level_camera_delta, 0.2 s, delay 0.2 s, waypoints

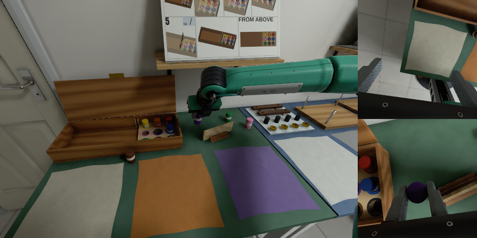R 81 337 490, -8 86 50, 99 0 16, 30. L -425 104 259, 0 100 0, 98 0 21, 110. Base. Head -12 36. Camera 462, 0 59 81, 100 0 0

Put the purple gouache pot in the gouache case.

R420500500500500500490 L500500500500500500500 B500500500 E501500
